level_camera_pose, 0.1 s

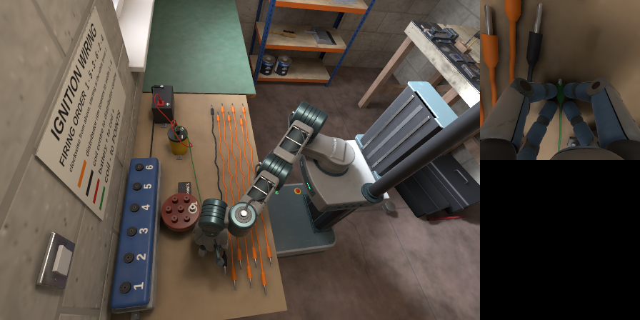R 14 877 226, 0 100 0, -89 0 45, 20, tips 0 -19 157, 20 0 157, 0 20 157, -20 0 157. Base. Camera 1715, 11 83 55, 99 -14 0
R504719306500600500411500545020t500500500i500500500m500500500r500500500 B500500500

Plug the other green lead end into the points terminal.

R503721307500600500411500545016t500499500i501500500m500496500r504500500
